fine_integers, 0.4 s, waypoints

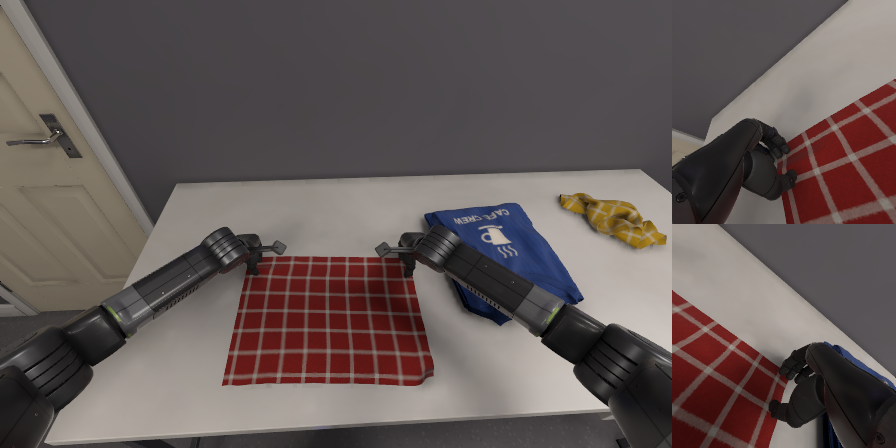R 556 -209 847, 3 0 -100, 100 -5 3, 39, tips 15 20 124, 21 74 126, 4 74 125, -13 75 122, -28 77 109. L 584 180 835, 3 -1 -100, -100 -3 -3, 26, tips 16 -28 123, 21 -69 125, 4 -70 125, -13 -67 122, -28 -69 110. Base. Head -3 45. Camera 74 -5 1486, 71 -4 -70, -5 -100 0
55642,-20908,84723,22628,21502,298,3934,1517,1964,12405,2103,7409,12551,397,7387,12515,-1257,7478,12171,-2805,7715,10947,58359,17969,83466,-22489,21724,-349,2608,1553,-2812,12315,2074,-6863,12467,422,-6976,12465,-1284,-6666,12176,-2751,-6885,10951,0,0,0,-513,7805

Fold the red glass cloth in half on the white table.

55642,-20679,83275,22617,21507,313,3978,1523,1921,12437,2105,7344,12503,394,7444,12519,-1260,7532,12168,-2798,7763,10948,58255,18062,83192,-22484,21712,-338,2718,1559,-2622,12401,2078,-6821,12418,423,-6801,12483,-1283,-6401,12174,-2754,-6592,10951,22,-2,0,-511,7811
